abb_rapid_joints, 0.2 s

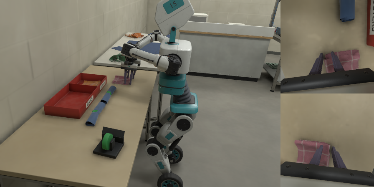R joints 105 59 -115 123 84 -73 -27, 401 -251 23, 11 0 -99, -99 0 -11, 36. L joints 101 -11 -109 79 102 -72 -3, 399 -122 22, 5 0 -100, 100 1 5, 33. Torso joints 293. Base. Camera 41 1673 770, 13 -90 -42, -99 -16 5
T_ROB_R: MoveAbsJ [104.8,59.5,-114.9,123.1,84.1,-73.1,-26.7], vmax, fine, tool0;
T_ROB_R: g_MoveTo 36.1;
T_ROB_L: MoveAbsJ [101.0,-11.0,-108.9,79.2,102.1,-71.7,-2.6], vmax, fine, tool0;
T_ROB_L: g_MoveTo 32.8;
Set_torso [293.4];
Set_base [0.0,0.0,0.0];

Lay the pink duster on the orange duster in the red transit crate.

T_ROB_R: MoveAbsJ [103.8,59.3,-115.2,123.0,83.1,-72.4,-26.4], vmax, fine, tool0;
T_ROB_L: MoveAbsJ [100.3,-11.2,-109.3,79.1,101.6,-71.2,-2.4], vmax, fine, tool0;
Set_base [-0.1,0.0,0.0];
